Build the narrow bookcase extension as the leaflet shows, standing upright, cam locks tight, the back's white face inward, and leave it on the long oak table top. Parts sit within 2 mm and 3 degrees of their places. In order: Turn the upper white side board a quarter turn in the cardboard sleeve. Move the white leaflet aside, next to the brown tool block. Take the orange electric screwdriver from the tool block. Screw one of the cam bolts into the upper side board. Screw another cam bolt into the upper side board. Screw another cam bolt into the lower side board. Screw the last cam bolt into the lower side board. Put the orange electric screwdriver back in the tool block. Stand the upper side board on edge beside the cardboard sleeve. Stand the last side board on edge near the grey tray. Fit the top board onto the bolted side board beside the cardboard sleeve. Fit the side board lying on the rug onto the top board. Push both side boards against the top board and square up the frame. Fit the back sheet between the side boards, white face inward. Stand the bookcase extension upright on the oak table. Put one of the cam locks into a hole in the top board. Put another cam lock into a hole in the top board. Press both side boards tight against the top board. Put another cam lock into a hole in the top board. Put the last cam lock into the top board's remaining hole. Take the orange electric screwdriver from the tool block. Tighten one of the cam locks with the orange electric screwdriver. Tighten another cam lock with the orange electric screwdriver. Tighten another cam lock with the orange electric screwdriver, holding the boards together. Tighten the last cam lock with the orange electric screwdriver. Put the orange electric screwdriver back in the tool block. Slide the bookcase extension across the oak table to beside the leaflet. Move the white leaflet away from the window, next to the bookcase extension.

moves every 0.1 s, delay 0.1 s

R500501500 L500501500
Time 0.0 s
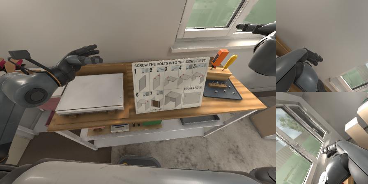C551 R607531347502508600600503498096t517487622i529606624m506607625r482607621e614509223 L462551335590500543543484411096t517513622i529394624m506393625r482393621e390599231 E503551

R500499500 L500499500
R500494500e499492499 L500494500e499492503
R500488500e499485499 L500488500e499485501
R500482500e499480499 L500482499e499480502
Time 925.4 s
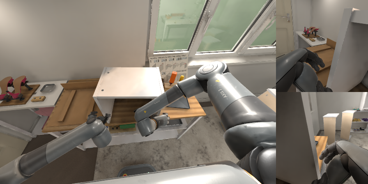C549 R539654330501577564600500499055t517511624i527582625m506582625r484583621e569559317 L441646325507573568598506483056t517489624i527417625m506417624r487460567e389599238 E494549

L505516509494486496500e530528504
L504515511497492497500e525522501
L502512512e518514497
L501508508500500500500e510507498
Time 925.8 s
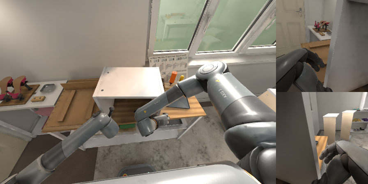C549 R539653330501577564600500499055t517511624i527582625m506582625r484583621e569559317 L442652329501577564600500499055t517489624i527418625m506417624r487460567e401611238 E494549

hold
hold
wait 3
L499500500
hold
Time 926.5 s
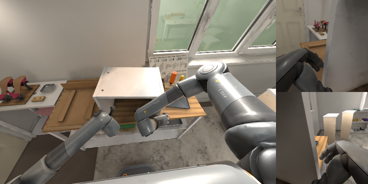C549 R539654330501577564600500499055t517511624i527582625m506582625r484583621e569560317 L442653330501577564600500499055t517489624i527418625m506417624r487460567e404614237 E494549

L499501500
hold
hold
R500505505t500503500i500498500m500498500r500497500 L500505505t500498500i500502500m500502500e506505498
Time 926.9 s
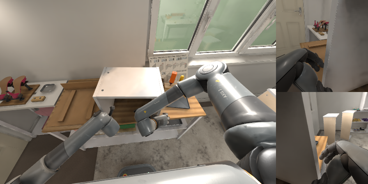C549 R539654330501577564600500499055t517511624i527582625m506582625r484583621e569560317 L442653330501577564600500499055t517489624i527418625m506417624r487460567e404613237 E494549

R500509511t500506500i500497500r500495500 L499509510t500495500i500503500e513510495
R500511514t500502500i500498500m500498500r500498500 L499510513t500498500i500502500e516511495
R500511514t500505500i500495500m500495500r500495500 L498511514t500496500i500505500m500505500e516510497
R500510513t500504500i500495500m500495500 L498510512t500496500i500505500e514508498
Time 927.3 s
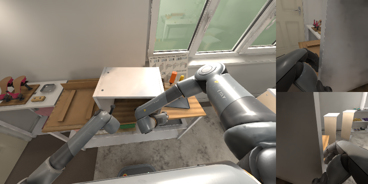C549 R539657335501576564600500499049t517515624i527580625m506580625r485579621e568561317 L442656335501577564600500499050t517486624i527420625m506419624r487460567e408617236 E494549

R500508510t500503500i500498500m500499500 L499508509m500505500e510505500
R500505505t500512498i500494499m500497499 L500505505t500494500i500503500r500500499e505502501
Rt500501500i500499500m500498500 Lt500487498i500506499m500506499r500500497
Rt500504500i500496500 Lt500499500i500501500m500501500r500499500
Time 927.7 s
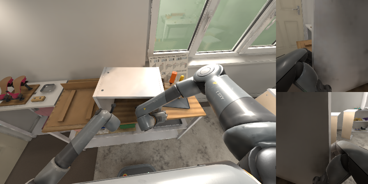C549 R539659338501577564600500499037t517522623i526574624m506576624r485576621e568562317 L441659338501577564600500499039t517481624i526425625m506425624r487460566e413619235 E494549

R500501500t500499501r500497500 Lt500501500i500502500m500502500r500500501
Rt500503500i500495500m500495500r500495500 Lt500499501i500503501m500504501
Rt500504500i500495500r500495500 Lt500497500
Rt500504500i500495500m500495500r500495500 Lt500496500i500505500m500505500
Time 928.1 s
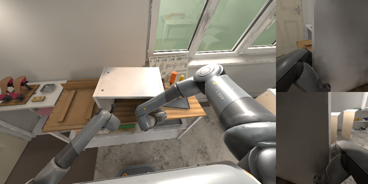C549 R539659338501577564600500499032t517523624i526571625m506573625r485572621e568562317 L441659338501577564600500499032t517477624i526429625m506429625r487460567e413619235 E494549

Rt500504500i500495500m500495500r500495500 Lt500496500i499507500m500505500
Rt500504500i500495500m500495500r500495500 Lt500496500m500505500
Rt500504500i500495500m500495500r500495500 Li499506500m500505500
Rt500504500i500495500m500495500r500495500 Lt500496500i499507500m500505500
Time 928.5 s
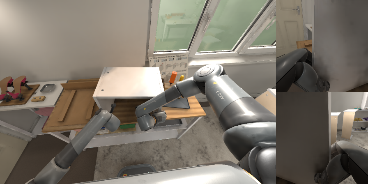C549 R539659338501577564600500499021t517528624i525565625m506566625r486566621e568562317 L441659338501577564600500499021t517472624i525436625m506435625r487460567e413619235 E494549

Rt500504500i500495500m500495500r500495500 Lt500496500i499507500m500505500
Rt500505500i500497500m500495500r500495500 Lt500496500i500501499m500505500
Rt500499500i500500499m500495500r500495500 Lt500499500i500502499m500501500
Rt501513496i499492497m500497498r500498499 Lt501487496i499510497m500506497r500500499
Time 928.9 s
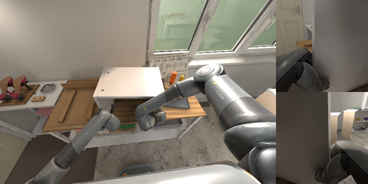C549 R539659338501576564600500499015t517530624i525562625m506562625r486562621e568562317 L441659338501577564600500499015t517471624i525439625m506439625r487460567e413619235 E494549

Rt503526490i499485495m500494497r500495498 Lt502474490i499518494m500512494r500500497
Rt504536483i498480492m500491495r500494498 Lt504465484i498522491m500517491
R499501500r500495498 L500501500r500500497
Ri498480491m500490495r500494498 Li498522491r500500497
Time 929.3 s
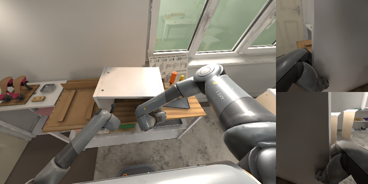C549 R539659338501577564600500499012t517533623i525561624m506561624r486561621e568562317 L441659338501577564600500499012t517468623i525440625m506440624r487460564e413619235 E494549

Lm500516492r500500497
Lr500500497
Ri498480492m500490496
R500501501 L500501501r500500497
R499501504 L499501504e504502501
R498501509 L499501508e507504501
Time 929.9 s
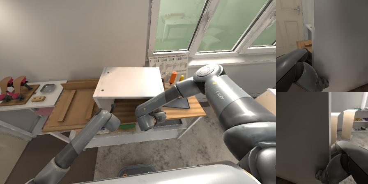C549 R539659338501577564600500499012t517533623i525561625m506561624r486561621e568562317 L441659338501577564600500499012t517468623i525440625m506440624r487460560e413619235 E494549

R497501514500499500500 L498501512500499500500t505466484r500499499e509504503
R496501518 L497501515e509503505
R494501522 L495501516501499500500e509503505
R493501524501498501500 L493501517501499500500r500499499e510504505
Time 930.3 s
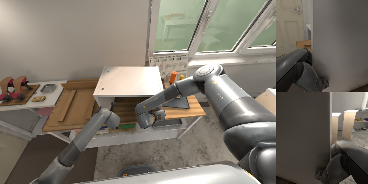C549 R538659342501577564600499500012t516533623i525561625m506561624r486561621e567562318 L440659342500577564600500500012t516468623i525440625m506440624r487459558e417621237 E494549

R491501525501497501500 L492501517500498500500e513505505
R490501526500497500500 L491501516500497500500e516505504
R489501528500496500500t506533485 L490501515500497500500r500499499e516505503
R488501529501496501500 L490501515500497500500e511502506
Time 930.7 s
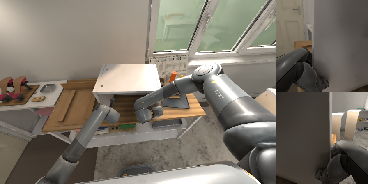C549 R535659350499577564600499502012t516533623i525561625m506561624r486561621e565561318 L437659348498577564600500503012t516469623i525441625m506440624r487458557e422623238 E494549

R487501530501496501500 L489501515500497500500e506500510
R487501530 L489501515500497500500e508501509
R487501529501497500500 L491501515500498501500e513503508
R488501528501496500500 L492501516500498501500e511501510
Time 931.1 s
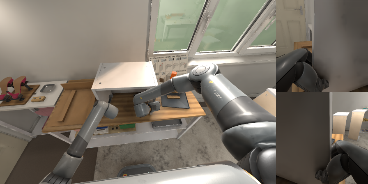C549 R531659360496577564600500506012t517533623i525561625m506561624r486561621e563562318 L433659354495577564600499508012t516469623i525441625m506441624r486458556e427624242 E494549

R490501527 L494501517500498500500
R492501526500498501500 L495501518
R494501524 L497501518
R495501522 L499501518
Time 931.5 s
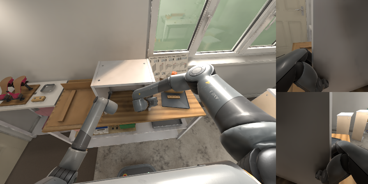C549 R528659370494577564600499510012t517533623i525561625m506561624r486561621e560562318 L430659360493577564599500511012t516469623i525441625m506440624r486458556e430624247 E494549

R496501520 L500501517t507465484
R496501519 L501500517
R496501517 L501501516e497495514
R497501514 L502501514e494494513
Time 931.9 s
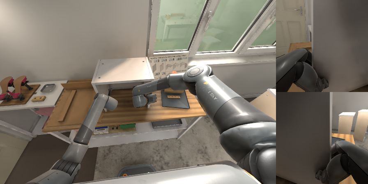C549 R527659376494577564599499510012t517533623i525561625m506561624r486561621e558564318 L429659366493577563599500511012t516468623i525440625m506440624r486458556e432623253 E494549

R498501509
hold
hold
R498501502 L503500501
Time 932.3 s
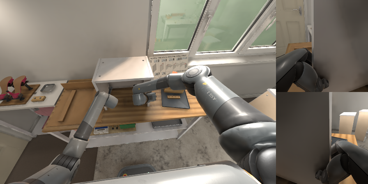C549 R527659379494577564599499510012t517533623i525561625m506561624r486561621e558564318 L429659369493577563599500511012t517468623i525440625m506440624r486458556e431621255 E494549

hold
hold
hold
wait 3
R498500500e502498501 Le499503501
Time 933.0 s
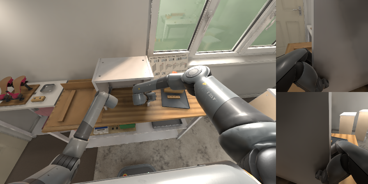C549 R527659380494577564599499510012t517533623i525561625m506561624r486561621e557564317 L429659369493577563599500511012t517468623i525440625m506440624r486458556e431621255 E494549

Re504499501 Le498507501
Re505499502 L502499500e498510501
Re505500502 Le498512501
Re506501502 Le498514501
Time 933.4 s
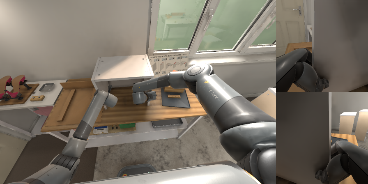C549 R527656380494577564599499510012t517533623i525561625m506561624r486561621e558561318 L429656369493577563599500511012t517468623i525440625m506440624r486458556e430620255 E494549

Re507501501 Le497516502
Re507502501 Le497518503
Re508503501 Le497519503
Re508503500 Le498519504
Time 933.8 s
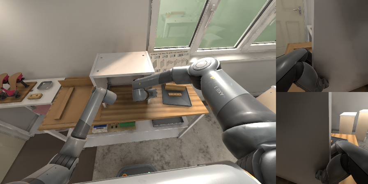C549 R527648380494577564599499510012t517533623i525561625m506561624r486561621e561555318 L429648369493577564599500511012t517468623i525440625m506440624r486458556e429619256 E494549

Re507503500 Le498518504
Re507503499 Le498518505
R499500499e506503499 Le498517505
Re506503499 L503500499e498515505
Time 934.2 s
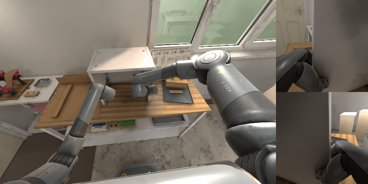C549 R526639380494577564599500510012t517533623i525561625m506561624r486561621e563549318 L429639369493577564599500511012t517468623i525440625m506440624r486458556e428619257 E494549

Re505503499 Le498512504
Re504502499 Le499510504
Rt506533485i498479491m500489495r500493497e503501499 Le499508504
R498501500 L502501500500500500500
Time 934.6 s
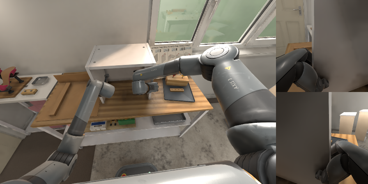C549 R527633380494577564599500510012t517533623i525561625m506561624r486561621e565545318 L429633369493577564599500511012t517468623i525440625m506440624r486458556e428618259 E494549

hold
hold
hold
R498501504 L502500504e504501503
R498501510 L502500510501501499500e508500506
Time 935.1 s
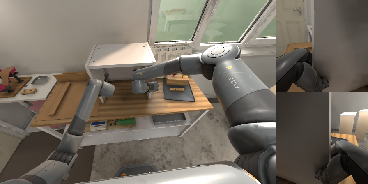C549 R526632380494577564599500510012t517533623i525561625m506561624r486561621e566545318 L429632369493577564599500511012t517468623i525440625m506440624r486458556e427619259 E494549

R497501515 L501501515
R496501520 L501501519
R495501522 L501500522
R495501524 L502500523
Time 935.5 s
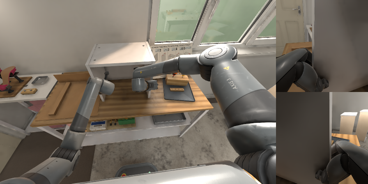C549 R526632385494577564599499510012t517533623i525561625m506561624r486561621e564546319 L428632374493577564599500511012t516468623i525440625m506440624r486458556e430618263 E494549

R495501524 L502500524t508466484
R495500525 L502500525
R495500525 L502500525
R494501526 L502500525
